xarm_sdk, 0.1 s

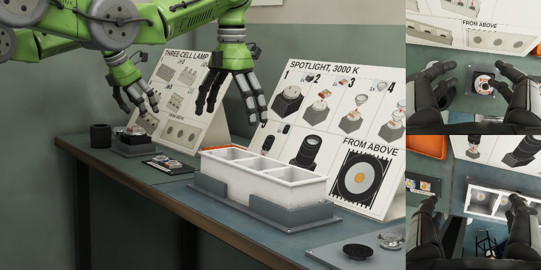R 502 -159 161, 4 3 -100, 17 -98 -3, 126, tips 18 -74 147, 18 74 147, -18 74 147, -18 -74 147. L 532 265 111, 46 3 -89, 3 -100 -1, 68, tips 19 47 147, 18 -37 139, -18 -38 141, -18 37 140. Camera -249 -1058 346, 59 78 -20, 80 -60 1
right.set_servo_cartesian([502.3, -158.6, 161.1, -178.6, -2.4, 9.9])
right.set_gripper_position(850)
right.move_thumb(18.4, -73.8, 146.7)
right.move_index(18.4, 73.7, 146.7)
right.move_middle(-18.4, 73.7, 146.7)
right.move_ring(-18.4, -73.7, 146.7)
left.set_servo_cartesian([532.0, 264.9, 111.2, -179.1, -27.5, 1.3])
left.set_gripper_position(461)
left.move_thumb(18.7, 47.4, 146.8)
left.move_index(18.4, -37.0, 139.4)
left.move_middle(-18.4, -38.4, 140.9)
left.move_ring(-18.4, 37.4, 139.7)

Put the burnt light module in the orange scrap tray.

right.set_servo_cartesian([502.1, -158.7, 161.1, -178.6, -2.3, 9.8])
left.set_servo_cartesian([520.3, 234.6, 109.7, -180.0, -26.9, -3.3])
left.set_gripper_position(397)
left.move_thumb(18.7, 38.4, 139.8)
left.move_index(18.4, -34.0, 133.4)
left.move_middle(-18.4, -34.4, 133.9)
left.move_ring(-18.4, 34.4, 133.7)
